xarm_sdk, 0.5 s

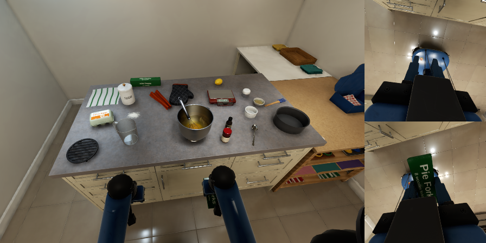R 366 -162 232, 16 0 -99, 0 -100 -1, 44. L 369 160 233, 16 0 -99, 0 -100 0, 31. Base. Head -6 46. Camera 110 -9 954, 69 -7 -72, -10 -99 0
right.set_servo_cartesian([366.0, -161.8, 232.1, -179.7, -9.3, -0.3])
right.set_gripper_position(396)
left.set_servo_cartesian([368.8, 160.3, 233.1, 179.9, -9.4, -0.1])
left.set_gripper_position(279)
base.move(0.0, 0.0, 0.0)
head.move(-5.7, 45.8)

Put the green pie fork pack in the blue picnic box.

right.set_servo_cartesian([366.1, -161.4, 232.2, -179.7, -9.2, -0.3])
right.set_gripper_position(369)
left.set_servo_cartesian([369.0, 160.7, 232.9, 179.8, -9.4, -0.1])
base.move(3.3, -124.0, -0.2)
